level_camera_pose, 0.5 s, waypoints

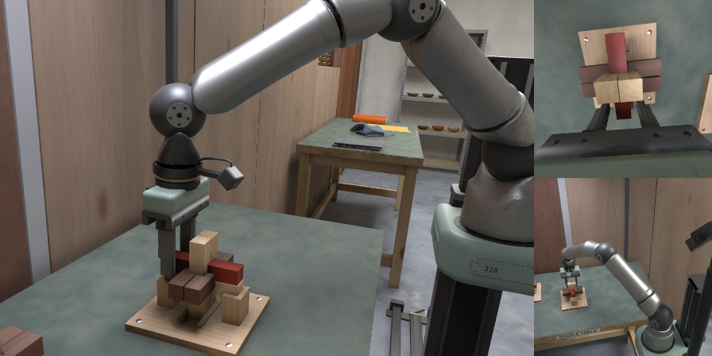R -118 291 570, 0 100 0, -32 0 -95, 44. Base. Camera 1227, 2 26 97, 100 -6 0
R470573393500600500468500405044 B500500500

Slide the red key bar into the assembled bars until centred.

R467556394
